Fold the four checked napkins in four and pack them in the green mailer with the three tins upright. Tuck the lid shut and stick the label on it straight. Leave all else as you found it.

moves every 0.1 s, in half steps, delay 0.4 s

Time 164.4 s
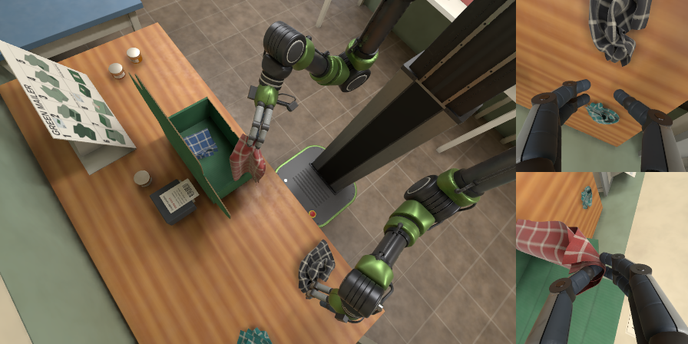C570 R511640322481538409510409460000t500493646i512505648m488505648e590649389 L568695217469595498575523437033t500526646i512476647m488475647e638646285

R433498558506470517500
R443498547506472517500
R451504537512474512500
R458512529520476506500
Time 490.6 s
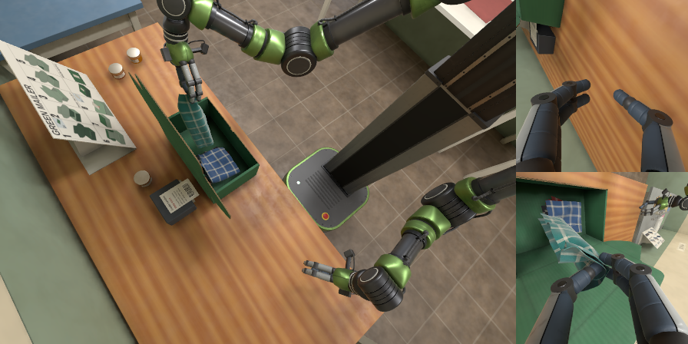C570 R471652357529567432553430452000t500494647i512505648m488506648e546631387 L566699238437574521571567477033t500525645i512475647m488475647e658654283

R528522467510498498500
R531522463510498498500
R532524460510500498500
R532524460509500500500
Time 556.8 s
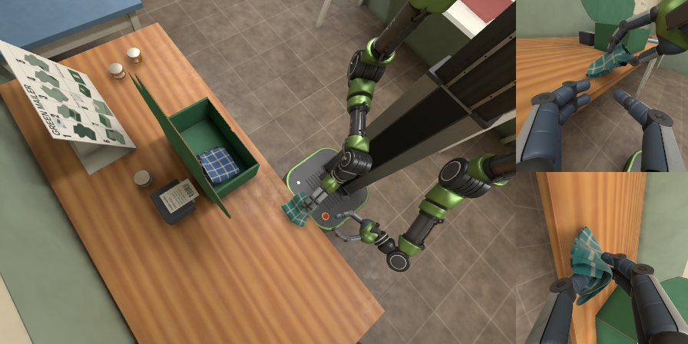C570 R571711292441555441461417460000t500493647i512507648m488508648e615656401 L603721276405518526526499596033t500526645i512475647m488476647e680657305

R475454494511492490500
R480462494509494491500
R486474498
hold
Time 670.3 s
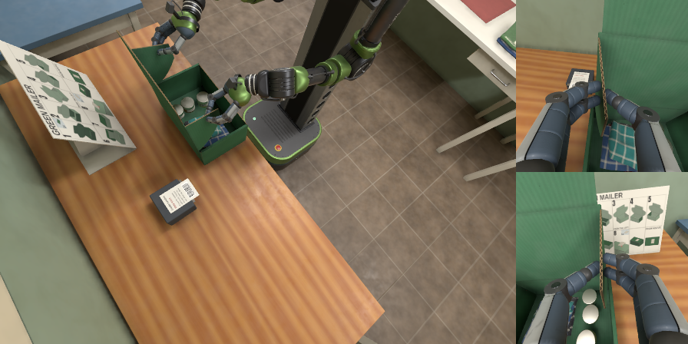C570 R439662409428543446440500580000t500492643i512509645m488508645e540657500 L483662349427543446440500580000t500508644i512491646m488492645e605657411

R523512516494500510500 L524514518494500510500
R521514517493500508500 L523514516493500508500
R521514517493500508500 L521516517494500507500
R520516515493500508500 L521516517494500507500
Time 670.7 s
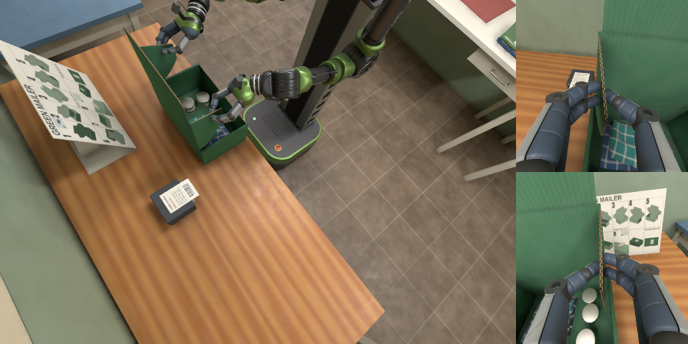C570 R442664411426538445440500580000t500492643i512509645m488508645e545657503 L487664352426538445440500580000t500508644i512491646m488492645e611657415

R522516514494500507500 L521518517494500507500
R522518514494500507500 L521518517494500507500
R520518515494500507500 L521520517494500507500
R521520517495500509500 L521522517494500507500
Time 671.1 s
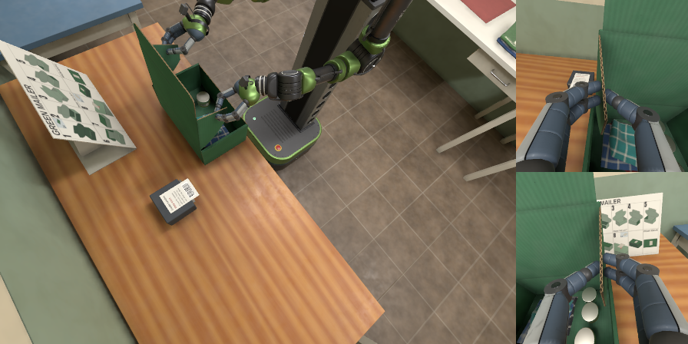C570 R445666414424532443440500580000t500492643i512509645m488508646e550656507 L490666354424532443440500580000t500508644i512491646m488492645e616656418

R520522515495500509500 L521524517493500508500
R520522515494500507500 L521524517494500507500
R519520513494500507500 L518522514494500507500
R515516513 L515518513
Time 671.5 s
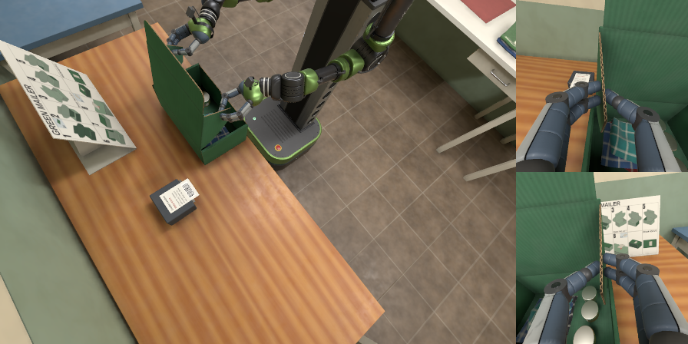C570 R448669416423527443440500580000t500492643i512508645m488508646e554656509 L493669356423527442440500580000t500508644i512491646m488492645e620656421

R511510508497500504500 L511512508
hold
hold
hold
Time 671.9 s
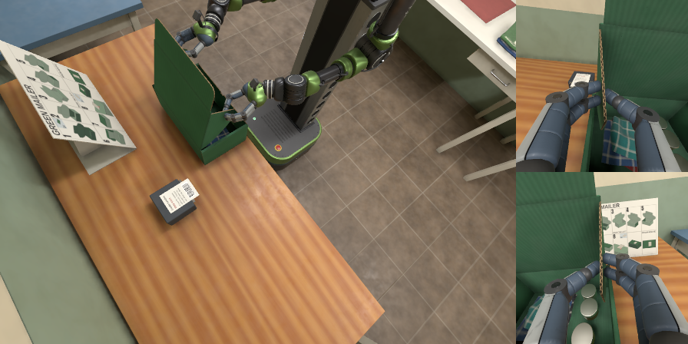C570 R451672418422522442440500580000t500492643i512508645m488508646e558655511 L496672359422522441440500580000t500508644i512492646m488493645e624655423

hold
R506506504 L504506505499502503500
R510512506499500503500 L509514509
R514520511 L514522511
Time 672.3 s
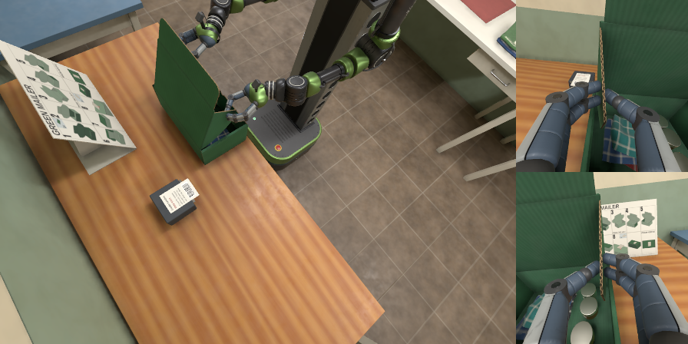C570 R452673419421520442440500580000t500492644i512508645m488508646e558655512 L497673359422521441440500580000t500508644i512492646m488493645e624655423

R517524512497500504500 L516526515497500504500t500493497i500507498m500504499
R518526514 L518528514
R517528512497500504500 L517528512497500504500
R514526511 L514526511
R513526509497500504500 L514526511496500502500
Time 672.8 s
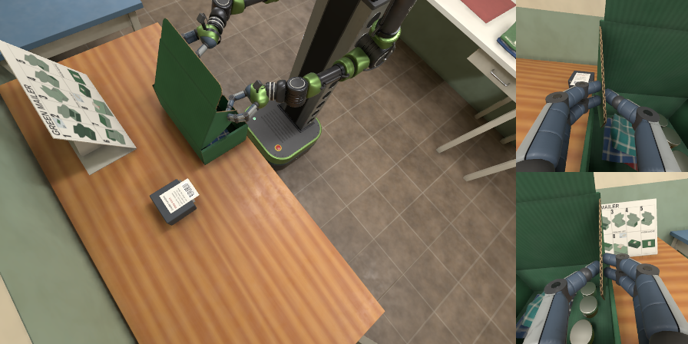C570 R453676420421519442441500580000t500492644i512508645m488508646e560654513 L498676360421519442440500580000t500509644i512492646m488493645e626654424

R513526509 L511526510
R512526507i500496499m500493497 L511526508497500504500
R511524508499500503500 L509526509
R510522506 L508522507
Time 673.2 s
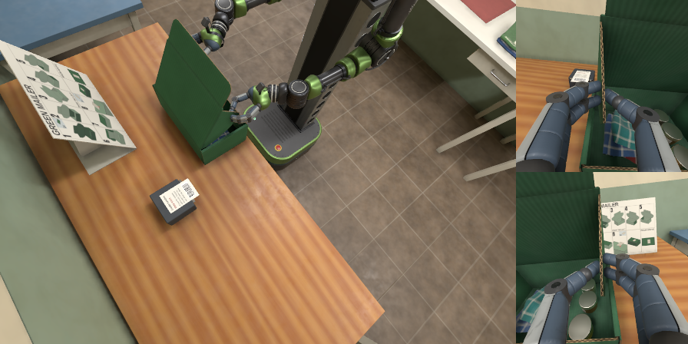C570 R456680421421517441441500580000t500492644i512508645m488508645e561654514 L501680362421517441440500580000t500508644i512492646m488493645e628654425

R507518506499500503500 L507520506498500501500
R506514504 L506514504
L504510505
R504504503
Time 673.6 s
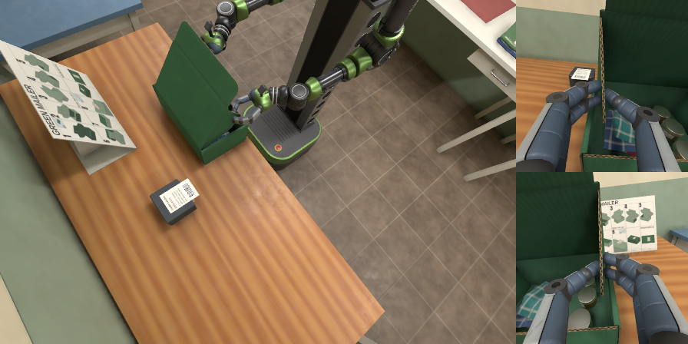C570 R457684423420515441441500580000t500492644i512509645m488508645e562653514 L502684363421515441440500580000t500508644i512492646m488493645e628653425

hold
hold
hold
hold
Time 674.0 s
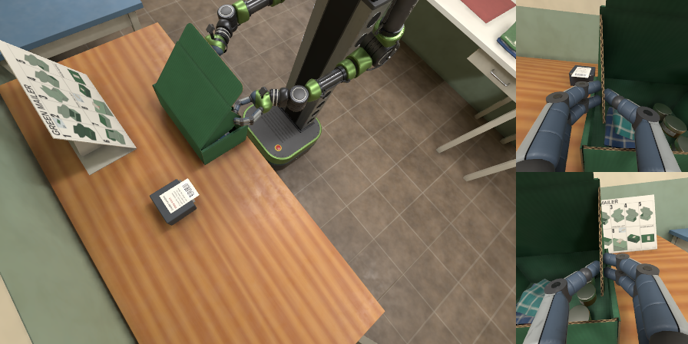C570 R458687423420514441441500580000t500492644i512509645m488508645e562653514 L503687364421514440440500580000t500508644i512491646m488493645e629653425

Rt500505498i500497500m500495498
Rt500502499i500499500m500498499
Rt500499500i500501500m500501500
Rt500498500i500502500m500502500
Rt500497500i500503500m500503500
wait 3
R503498501 Lt500492497m500505498
R507494506501500497500
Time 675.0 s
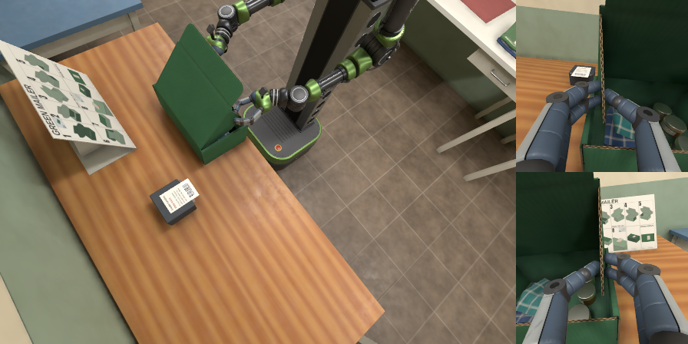C570 R458687423420514441441500580005t500489644i512511646m488510646e562653514 L503687364421514440440500580000t500508644i512491646m488493645e629653425

R514488511503500496500
R526478517505500491500
R535468523508500489500t500499500i500501500m500501500
R541462527511500486500
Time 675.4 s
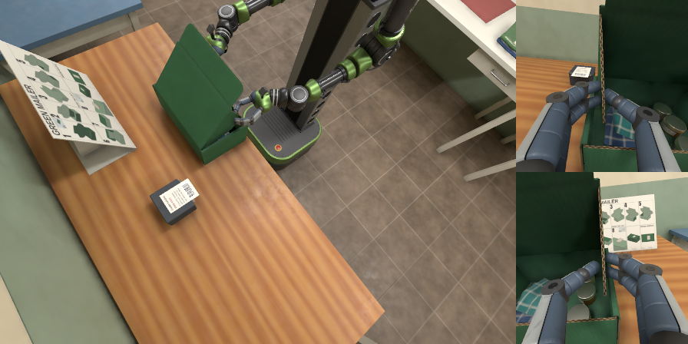C570 R459686423420515441441500580007t500488644i512512646m488512646e563653514 L503687364421514441440500580000t500508644i512491646m488493645e629653425

R541458527512500483500t500501500i500499499m500498499
R539454521512498483500i500498499
R539454517512496483500t500499502i500499501m500500501
R541450512514496482500t500499501i500500501m500500501
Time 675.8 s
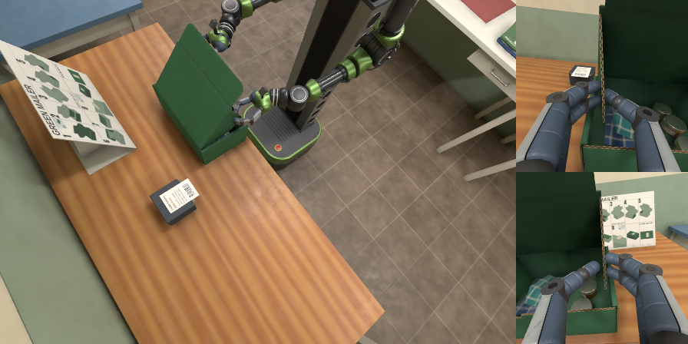C570 R464682427421521442440500580008t500488644i512513646m488513646e568651518 L503687364421514440440500580000t500508644i512491646m488493645e629653425

R543448506516496482500t500500501i500500501m500499501
R543444502517496479500m500499500
R542442496517494479500t500505498i500497499m500496499
R538442491515496480500t500504500i500496500m500495500
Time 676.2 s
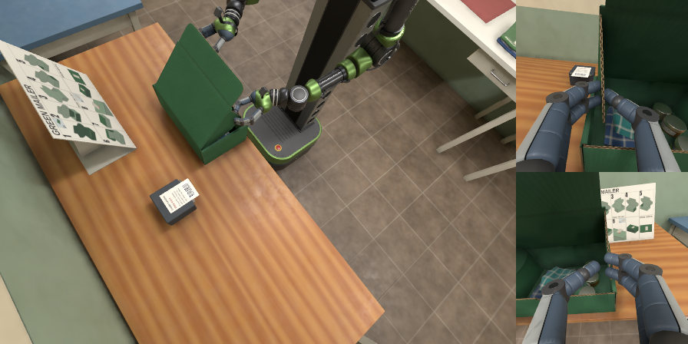C570 R470675430425533443439500579008t500487645i512512646m488512646e574648521 L503687364421514440440500580000t500508644i512491646m488493645e629653425

R534440484514496482500
R529436477512496483500t500502502i500497501m500496501
R526430470513496485500t500503500i500496500m500497500
R521424461511496486500t500503500i500495500
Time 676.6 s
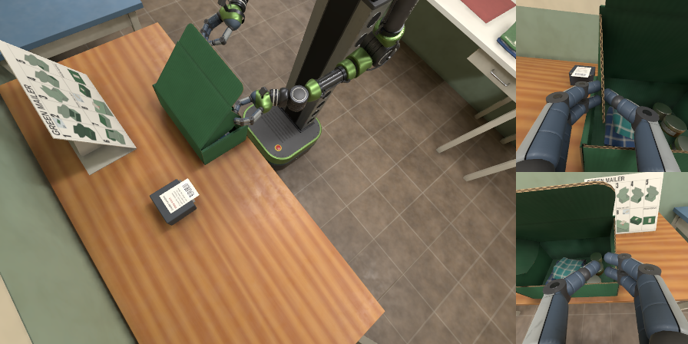C570 R477666429431547444437500578002t500491644i512510646m488509646e574647525 L503687364421514440440500580000t500508644i512491646m488493645e629653425

R521420455512494488500t500504499i500497499m500497499
R520422449512494488500t500507497i500495498m500494498
R520428444510494489500t500510495i500493497m500491496
R520442444508496489500t500507497i500495498m500493498
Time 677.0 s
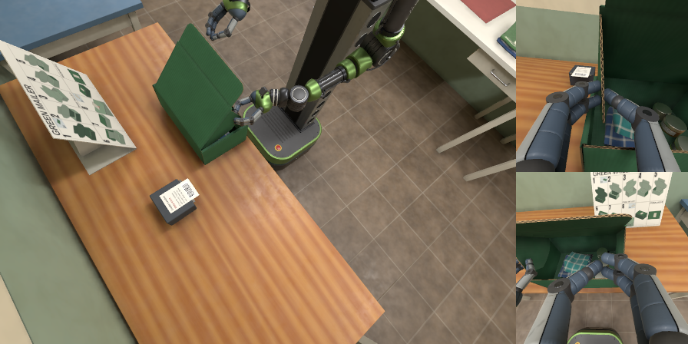C570 R482655425437557447435500576000t500494645i512506646m488505647e565650524 L503687364421514440440500580000t500508644i512491646m488493645e629653425

R516456444506498490500t500501500i500499500m500498500
R506478437506498490500t500501500m500498499
R495496429506498493500m500499499
R482510420506498493500
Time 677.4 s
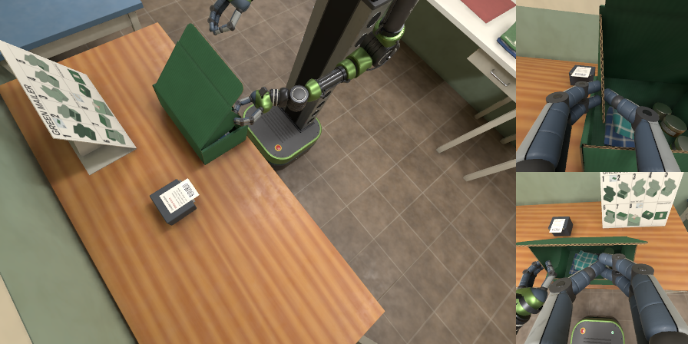C570 R485643416443564449433500574000t500496644i512504646m488503646e550656513 L503687364421514440440500580000t500508644i512491646m488493645e629653425

R473518415505500496500
R470520419505500496500
R473518433
R480516454t500503499m500498500 Lt500491495m500506497
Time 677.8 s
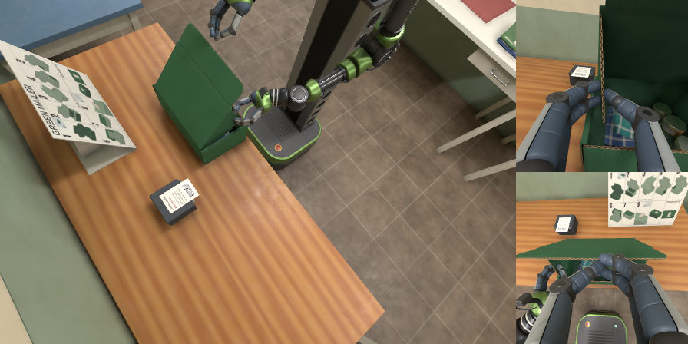C570 R485641404446568451432500574000t500495645i512505646m488504647e540657501 L503687364421514440440500580000t500508644i512491646m488493645e629653425

hold
hold
Rt500502499
hold
